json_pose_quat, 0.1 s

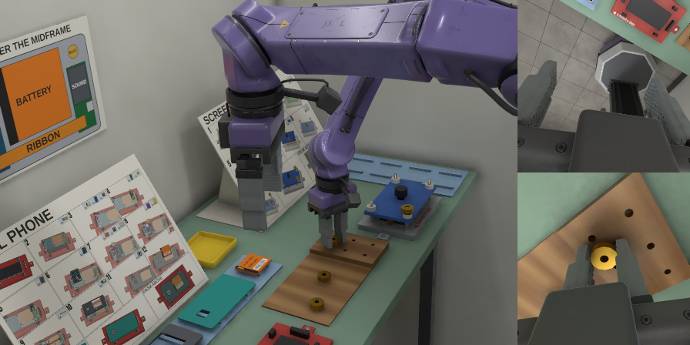R 497 -225 37, 1 0 -100, -70 -71 -1, 27. L 518 277 394, 0 0 -100, 0 -100 0, 94. Base. Camera 328 1031 803, 22 -88 -43, -97 -21 -7
{"right": {"position": [0.497, -0.225, 0.037], "rotation": [0.001, -0.925, 0.381, -0.004], "gripper": 0.027}, "left": {"position": [0.518, 0.277, 0.394], "rotation": [0.000, -1.000, 0.000, 0.000], "gripper": 0.094}, "base": [0.000, 0.000, 0.000]}

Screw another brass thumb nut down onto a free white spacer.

{"right": {"position": [0.486, -0.238, 0.083], "rotation": [0.001, -0.926, 0.377, -0.003], "gripper": 0.000}}
